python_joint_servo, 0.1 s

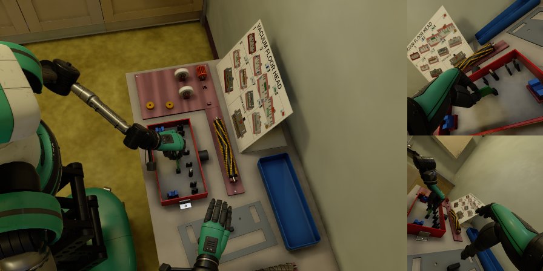R joints 6 41 1 97 111 -61 -74, 481 -224 950, 32 56 -77, 36 67 64, 96, tips 15 -12 123, 21 106 124, 4 106 125, -13 107 122, -28 104 102. L joints 25 31 -57 109 -3 -74 66, 451 64 811, 10 -2 -99, -99 -6 -10, 0, tips 15 -39 124, 17 -53 126, 7 -45 63, -10 -43 56, -22 -41 51. Torso joints 309. Base. Camera 295 -560 2171, 17 44 -88, 96 -27 5
right.servo_j([0.099, 0.710, 0.017, 1.686, 1.945, -1.060, -1.291])
right.gripper.move(0.096)
right.move_thumb(0.015, -0.012, 0.123)
right.move_index(0.021, 0.106, 0.124)
right.move_middle(0.004, 0.106, 0.125)
right.move_ring(-0.013, 0.107, 0.122)
right.move_little(-0.028, 0.104, 0.102)
left.servo_j([0.439, 0.533, -0.993, 1.910, -0.058, -1.290, 1.156])
left.gripper.move(0.000)
left.move_thumb(0.015, -0.039, 0.124)
left.move_index(0.017, -0.053, 0.126)
left.move_middle(0.007, -0.045, 0.063)
left.move_ring(-0.010, -0.043, 0.056)
left.move_little(-0.022, -0.041, 0.051)
torso.move(0.309)
base.move(0.000, 0.000, 0.000)

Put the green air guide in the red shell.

left.servo_j([0.439, 0.531, -0.994, 1.906, -0.060, -1.287, 1.157])
left.move_thumb(0.018, -0.050, 0.121)
left.move_index(0.018, -0.041, 0.121)
left.move_ring(-0.010, -0.043, 0.055)
left.move_little(-0.021, -0.041, 0.051)
